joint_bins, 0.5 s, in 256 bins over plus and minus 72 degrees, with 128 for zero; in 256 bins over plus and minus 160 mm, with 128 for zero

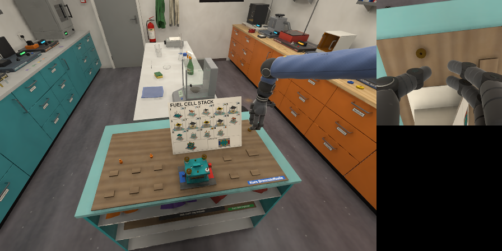R joints 105 46 -125 85 -67 12 -47, 840 -453 108, -1 0 -100, -100 8 1, 26, tips 0 -25 177, 15 23 178, -15 24 178. Torso joints 778. Base. Head -4 42. Camera 141 -13 761, 74 -4 -67, -6 -100 0

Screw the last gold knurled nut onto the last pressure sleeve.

121 122 127 111 133 132 102 44 128 128 128 128 128 128 128 128 128 127 128 128 128 128 128
